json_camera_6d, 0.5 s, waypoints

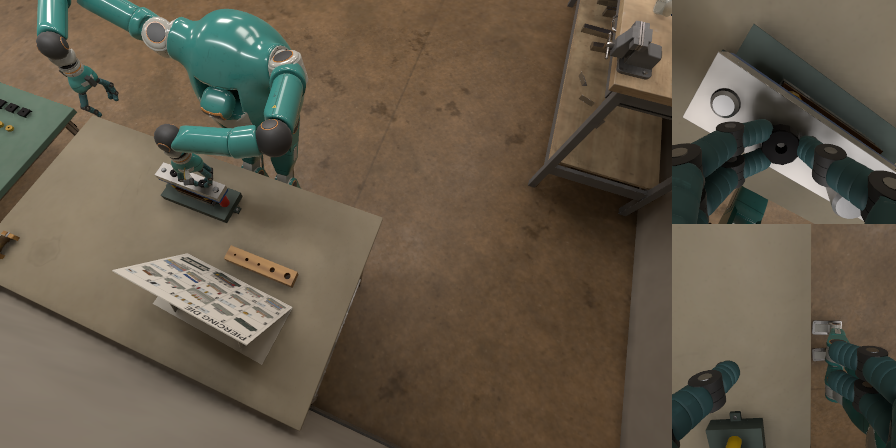R -802 -414 1201, 2 40 92, 37 -85 36, 62, tips 0 -40 145, 12 39 147, -12 39 147. L -449 -138 1149, 1 40 91, -99 15 -6, 16, tips 0 17 144, 12 -16 146, -12 -16 146. Base. Camera 1983, -2 -40 -92
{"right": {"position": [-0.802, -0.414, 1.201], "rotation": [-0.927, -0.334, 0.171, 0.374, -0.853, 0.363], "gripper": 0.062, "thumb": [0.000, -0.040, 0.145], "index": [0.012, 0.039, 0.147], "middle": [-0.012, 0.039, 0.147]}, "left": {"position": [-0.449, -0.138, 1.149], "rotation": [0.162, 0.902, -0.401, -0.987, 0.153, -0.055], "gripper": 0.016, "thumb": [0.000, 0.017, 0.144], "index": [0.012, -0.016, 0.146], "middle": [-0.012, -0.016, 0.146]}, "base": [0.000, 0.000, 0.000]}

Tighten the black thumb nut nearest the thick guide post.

{"right": {"position": [-0.802, -0.415, 1.202], "rotation": [-0.927, -0.334, 0.171, 0.374, -0.853, 0.363], "gripper": 0.063, "thumb": [0.000, -0.040, 0.145], "index": [0.012, 0.039, 0.147], "middle": [-0.012, 0.039, 0.147]}, "left": {"position": [-0.447, -0.141, 1.149], "rotation": [-0.855, 0.479, -0.197, -0.518, -0.784, 0.342], "gripper": 0.001, "thumb": [0.000, -0.008, 0.131], "index": [0.012, 0.003, 0.137], "middle": [-0.012, 0.004, 0.136]}, "base": [0.000, 0.000, 0.000]}
